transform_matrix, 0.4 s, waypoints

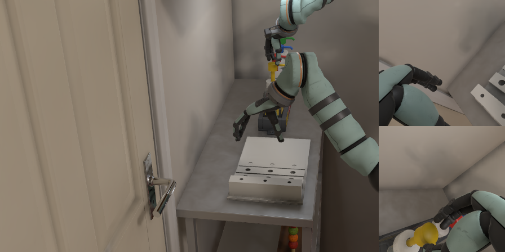R 577 -142 222, 3 -3 -100, 64 -77 4, 31, tips 13 17 104, 20 61 106, 6 61 105. L 490 293 190, 0 1 -100, -100 -9 0, 81, tips 13 10 103, 18 -89 104, 3 -89 105. Base. Camera 121 1466 828, 38 -81 -44, -92 -39 -7
right matrix: 0.771 0.636 0.028 0.577 0.636 -0.771 -0.033 -0.142 0.001 0.043 -0.999 0.222; gripper: 0.031; thumb: 0.013 0.017 0.104; index: 0.020 0.061 0.106; middle: 0.006 0.061 0.105
left matrix: 0.087 -0.996 -0.004 0.490 -0.996 -0.087 0.005 0.293 -0.006 0.003 -1.000 0.190; gripper: 0.081; thumb: 0.013 0.010 0.103; index: 0.018 -0.089 0.104; middle: 0.003 -0.089 0.105
base: 0.000 0.000 0.000

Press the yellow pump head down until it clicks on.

right matrix: 0.771 0.635 0.044 0.568 0.637 -0.769 -0.056 -0.128 -0.002 0.072 -0.997 0.227; thumb: 0.013 0.018 0.104; index: 0.020 0.062 0.106; middle: 0.006 0.062 0.105
left matrix: 0.087 -0.996 -0.003 0.490 -0.996 -0.087 0.004 0.293 -0.005 0.003 -1.000 0.190
